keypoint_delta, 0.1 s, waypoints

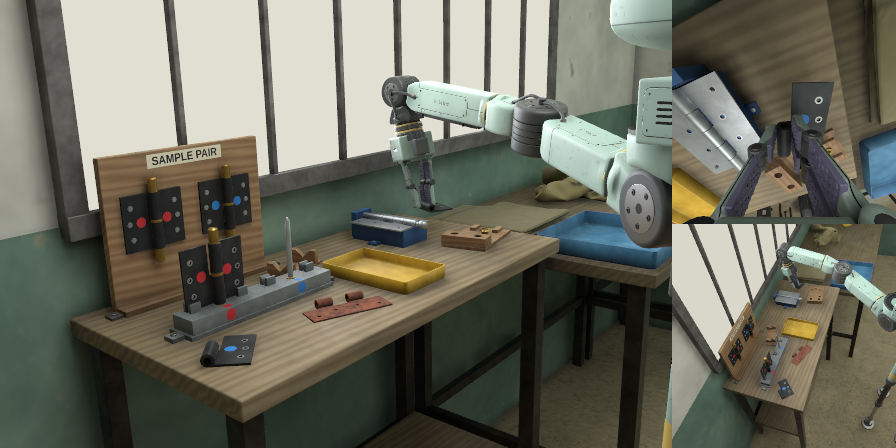R 182 314 1468, 16 98 -13, 90 -9 42, 18. Base. Camera 390, -1 24 97, 100 4 0

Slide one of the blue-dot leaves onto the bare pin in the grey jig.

R488468470501502527467506513 B500500500
